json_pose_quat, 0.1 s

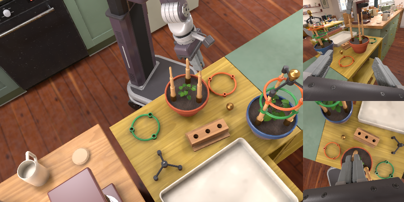R 416 -383 1114, 34 -1 -94, -5 -100 -1, 6. L 326 62 1042, 17 -97 -19, -94 -10 -32, 94. Base. Camera 623 -911 1876, -33 39 -86, 88 46 -12
{"right": {"position": [0.416, -0.383, 1.114], "rotation": [0.000, -0.985, 0.026, -0.172], "gripper": 0.006}, "left": {"position": [0.326, 0.062, 1.042], "rotation": [0.322, 0.499, -0.586, 0.551], "gripper": 0.094}, "base": [0.000, 0.000, 0.000]}

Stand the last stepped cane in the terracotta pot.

{"right": {"position": [0.416, -0.383, 1.109], "gripper": 0.000}}
